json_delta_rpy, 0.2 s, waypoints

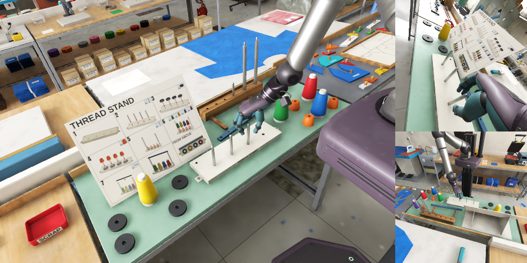R 455 101 88, -1 6 -100, 51 86 4, 31, tips 15 24 124, 24 70 125, 6 70 125, -10 41 62, -22 40 56. Base. Camera -110 528 690, 71 -29 -64, -46 -88 -11

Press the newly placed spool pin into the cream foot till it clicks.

{"arm": {"position": {"x": 0.1, "y": 0.2, "z": 1.3}, "rotation": {"roll": -0.6, "pitch": 0.0, "yaw": 0.0}, "thumb": {"thumb_x": -0.1, "thumb_y": 0.0, "thumb_z": 0.1}, "index": {"index_x": 0.0, "index_y": -0.2, "index_z": 0.0}, "middle": {"middle_x": 0.0, "middle_y": -0.2, "middle_z": 0.0}, "ring": {"ring_x": 0.0, "ring_y": 0.0, "ring_z": 2.0}, "little": {"little_x": 0.1, "little_y": 0.0, "little_z": 1.6}}, "base": {"forward": 0.0, "left": 0.1, "turn_left": 0.0}}
